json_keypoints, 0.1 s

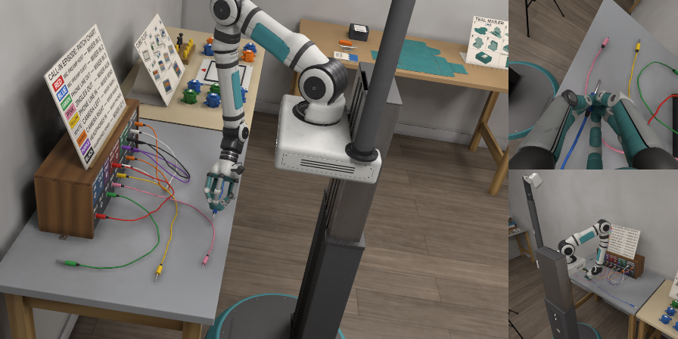R 319 57 68, 9 68 -73, 91 -35 -22, 4, tips 0 -9 144, 9 -3 144, 4 6 144, -4 14 146, -12 -8 145. Camera 221 1493 1169, 0 -84 -55, -99 -8 13
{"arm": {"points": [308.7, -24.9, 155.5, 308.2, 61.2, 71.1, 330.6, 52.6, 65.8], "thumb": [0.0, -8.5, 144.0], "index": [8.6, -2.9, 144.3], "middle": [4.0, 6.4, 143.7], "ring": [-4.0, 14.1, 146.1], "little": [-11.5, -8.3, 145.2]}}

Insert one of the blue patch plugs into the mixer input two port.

{"arm": {"points": [327.9, -3.1, 164.2, 337.1, 82.3, 79.8, 354.7, 73.9, 75.6], "thumb": [0.0, 3.2, 136.2], "index": [-10.2, 3.0, 130.5], "middle": [-5.9, -8.5, 130.8], "ring": [4.9, -8.8, 130.2], "little": [6.5, 6.7, 131.2]}}
